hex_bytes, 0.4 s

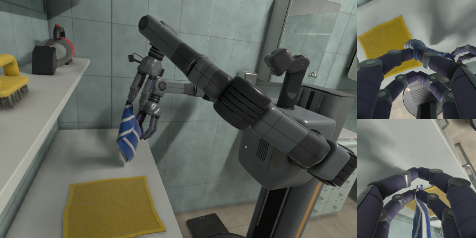R -132 459 941, -21 90 -38, 93 6 -36, 0, tips 22 -3 177, 22 9 177, -22 7 178, -22 -12 177. L -139 236 797, -32 94 -10, 5 12 99, 0, tips 22 5 177, 22 -13 177, -22 -5 177, -22 7 176. Camera 1445, 4 35 94, 99 -11 0

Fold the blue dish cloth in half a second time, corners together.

9175C069B81D8C75C7FFF80080080080080080080080080080080080084E77D8F97527D6B8DFFF800800800800800800800800800800800800
